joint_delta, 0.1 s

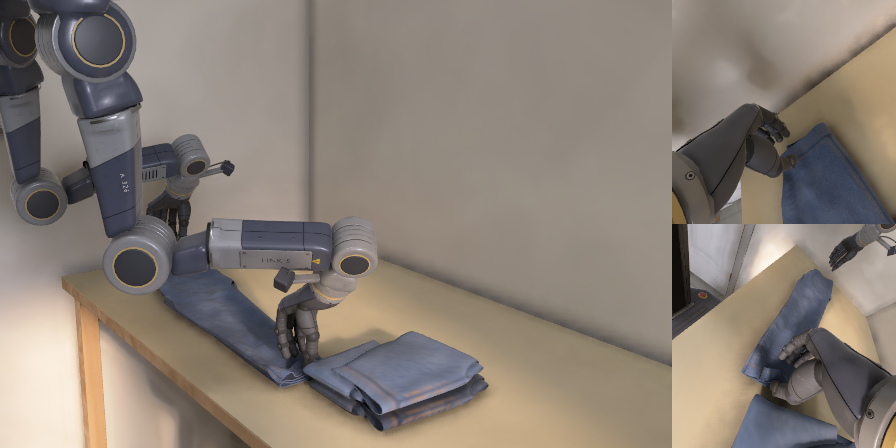R joints 3 15 32 75 24 -109 -119, 377 -255 34, 0 1 -100, 0 100 1, 37, tips 15 21 124, 21 73 126, 4 73 125, -13 74 122, -28 75 109. L joints 32 17 -41 84 -26 -101 92, 444 326 83, -1 0 -100, 0 -100 0, 29, tips 15 -25 125, 21 -69 125, 4 -68 126, -13 -69 122, -28 -71 109. Torso joints 683. Base. Camera -256 -1179 533, 59 77 -24, 80 -60 1

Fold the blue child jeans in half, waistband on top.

R519514508488507480486499t500500500i500500500m500500500r500500500l500500500 Lt500500500i500500500m500500500r500500500l500500500 B500500500
